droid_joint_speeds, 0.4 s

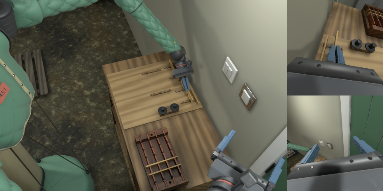R joints 44 33 -3 104 -100 66 -25, 879 -305 691, 65 75 -12, 76 -65 7, 110. L joints 78 46 -125 69 4 39 -118, 875 336 76, 25 -78 -57, -95 -30 0, 4. Torso joints 890. Camera 611 -566 1285, 1 58 -81, 100 -2 0

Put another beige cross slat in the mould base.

[0.00, 0.00, 0.00, -0.01, 0.00, 0.00, 0.00, 0.00, 0.10, 0.21, 0.11, 0.66, 0.15, -0.80, 0.13, 1.00, -0.001]
